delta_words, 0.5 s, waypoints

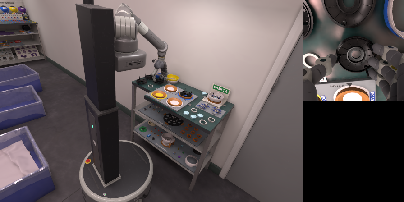R 123 628 1410, 0 100 -1, 78 0 62, 66, tips 0 -47 176, 30 45 178, 0 42 178, -30 45 178. Base. Camera 674, 5 53 85, 100 -9 0

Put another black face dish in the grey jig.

R right 35 up 26 near 44 ccw 4 close 17t500506499i500496499m500498500r500496499 B500500500
